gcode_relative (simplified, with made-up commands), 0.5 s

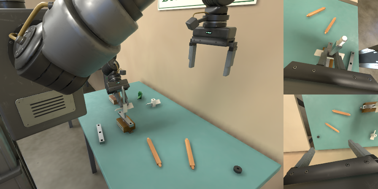R 488 -323 377, 0 0 -100, 0 100 0, 110. L 387 34 136, -10 -67 -74, -99 15 0, 22. Base. Camera -1 -584 531, 57 70 -43, 77 -64 -2

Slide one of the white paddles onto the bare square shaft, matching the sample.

T2 G91 G1 X0.2 Y-0.5 Z-25.1 A0.0 B0.0 C0.0 S17.8
